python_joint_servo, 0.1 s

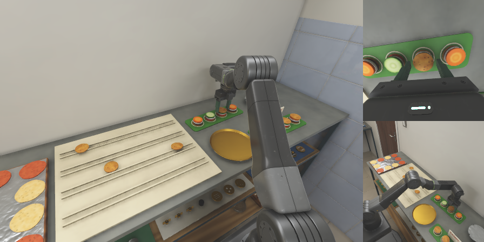R joints 23 62 41 0 78 -23, 677 -333 46, 0 0 -100, 0 -100 0, 67. Torso joints 411. Base. Camera 44 319 601, 69 -41 -60, -49 -87 3
arm.servo_j([0.402, 1.080, 0.708, -0.001, 1.354, -0.399])
arm.gripper.move(0.067)
torso.move(0.411)
base.move(0.000, 0.000, 0.000)

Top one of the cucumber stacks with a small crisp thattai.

arm.servo_j([0.402, 1.078, 0.706, -0.001, 1.359, -0.399])
